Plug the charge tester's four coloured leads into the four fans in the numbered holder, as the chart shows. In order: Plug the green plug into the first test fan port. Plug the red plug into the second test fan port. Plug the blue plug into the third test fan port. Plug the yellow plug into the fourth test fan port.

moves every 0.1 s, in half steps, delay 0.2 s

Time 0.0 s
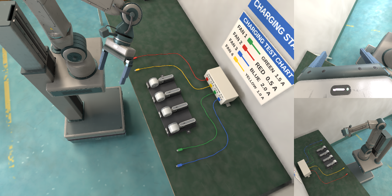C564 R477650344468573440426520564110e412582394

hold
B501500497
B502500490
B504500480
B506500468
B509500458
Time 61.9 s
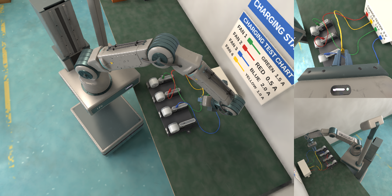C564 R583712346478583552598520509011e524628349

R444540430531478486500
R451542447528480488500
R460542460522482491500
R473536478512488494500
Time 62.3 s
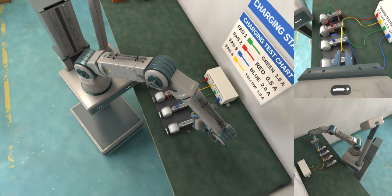C564 R574718331477573564596508526011e522634336

R482530487505494497500
R491518496
hold
hold
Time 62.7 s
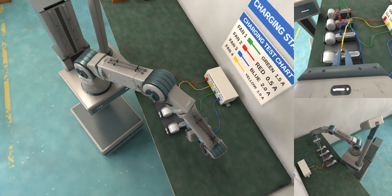C564 R567726325474567569594500535011e521641329

hold
R499504498
R499510498501500497500
R499512498
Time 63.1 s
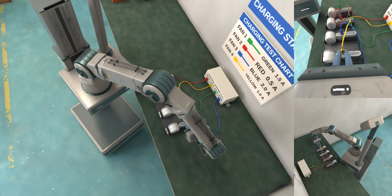C564 R567727325474567569594500535011e521641329

R500510500
R500508500
R500508500
R500512500
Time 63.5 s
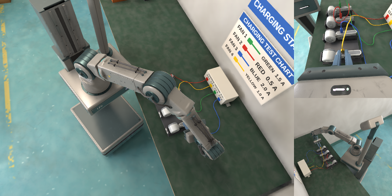C564 R567729325475567570594499535011e521642328

R497514499
R498518501
R500520500
hold
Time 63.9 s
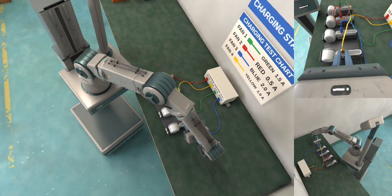C564 R567730325475567570594499535011e522644328

hold
R500502500
R500496500
hold
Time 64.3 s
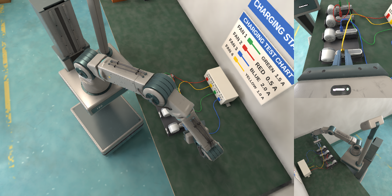C564 R567731325474566570594499535011e522645327

hold
R500496500
hold
hold
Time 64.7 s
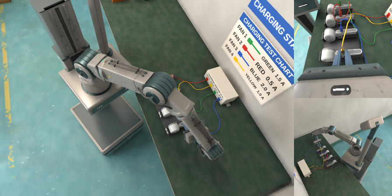C564 R567731325475567569594499535011e522643328

hold
R500498500500500500513
hold
hold
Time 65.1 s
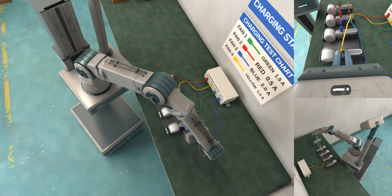C564 R567730325475568569594499535023e522643328

hold
R500496496
R503486487
R506464477
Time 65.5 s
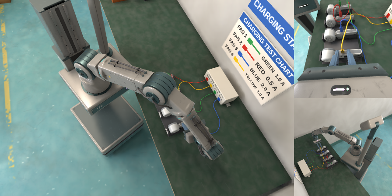C564 R567730325475567569594499535024e522643328

R505438466
R500414464495500498540
R494398470489500496540e479440515
R493396481487500496524e477430525
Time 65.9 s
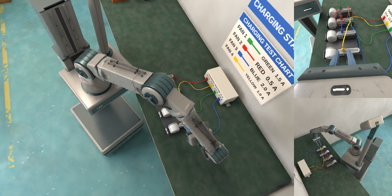C564 R568721319475568569594499535027e520642327

R493408490488500495500e479438524
R494430492489500496500
R496452496
R500474500497500499500
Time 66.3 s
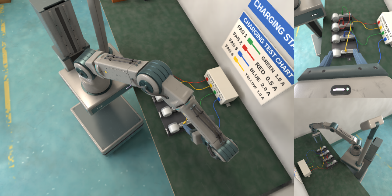C564 R566700315478575562594499535066e515627331

R500490500
hold
hold
hold
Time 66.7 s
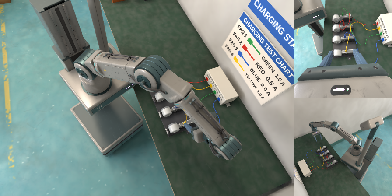C564 R566697315478576561594499535066e514625332

hold
hold
hold
hold
